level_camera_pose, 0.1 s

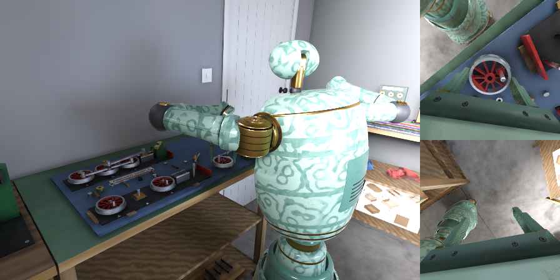R 623 376 1293, 0 100 2, 88 -1 48, 98. L 61 455 1031, 0 100 0, -100 0 8, 87. Base. Camera 508, 0 33 94, 100 -1 0
R656594573500600502588499548098 L515614508500600500400500508087 B500500500

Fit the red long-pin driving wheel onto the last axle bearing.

L510604503500600500400500496072
